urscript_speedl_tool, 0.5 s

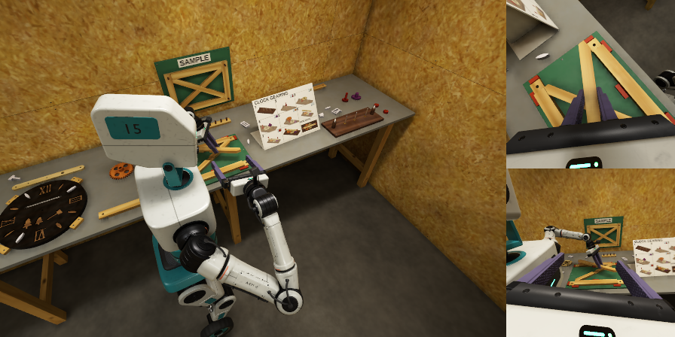R -99 676 669, -46 16 87, 88 21 43, 128. L -235 970 1067, 42 91 -2, -6 1 -100, 29. Base. Camera 1063, -2 73 68, 100 3 0

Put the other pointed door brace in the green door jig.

speedl(in_tool([0.000, 0.000, 0.000, 0.00, 0.00, 0.00]), a=5) # right
rq_move(0) # right
speedl(in_tool([-0.024, 0.024, 0.063, -0.03, 0.00, 0.05]), a=5) # left
rq_move(255) # left
set_base([0.000, 0.000, 0.000])
